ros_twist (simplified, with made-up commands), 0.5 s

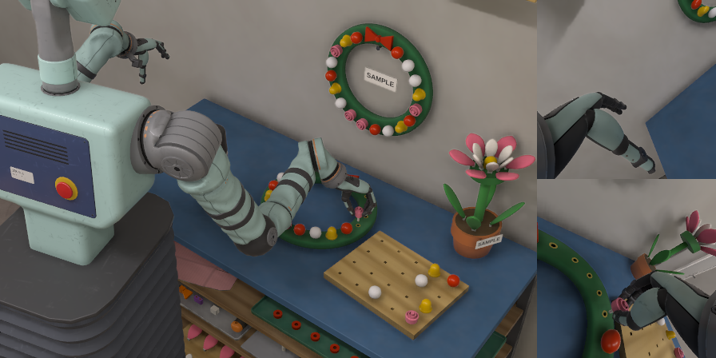R 481 -450 759, -5 -14 -99, 39 -91 11, 13, tips 13 26 104, 20 53 105, 5 51 104. L 570 146 970, 25 -5 -97, -95 16 -26, 81, tips 13 10 103, 18 -89 104, 3 -90 105. Base. Camera -930 -814 2021, 72 31 -63, 39 -92 0

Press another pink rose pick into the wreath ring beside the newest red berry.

right_twist: {linear: {x: 0.000, y: 0.004, z: -0.011}, angular: {x: 0.00, y: 0.00, z: 0.00}}
right_gripper: {position: 0.000}
right_thumb: {thumb_x: -0.001, thumb_y: 0.002, thumb_z: -0.001}
right_index: {index_x: 0.000, index_y: 0.000, index_z: 0.000}
right_middle: {middle_x: 0.001, middle_y: 0.002, middle_z: 0.002}
left_twist: {linear: {x: 0.000, y: 0.000, z: 0.000}, angular: {x: 0.00, y: 0.00, z: 0.00}}
left_gripper: {position: 0.081}
left_thumb: {thumb_x: 0.000, thumb_y: 0.000, thumb_z: 0.000}
left_index: {index_x: 0.000, index_y: 0.000, index_z: 0.000}
left_middle: {middle_x: 0.000, middle_y: 0.000, middle_z: 0.000}
cmd_vel: {linear: {x: 0.000, y: 0.000}, angular: {z: 0.000}}
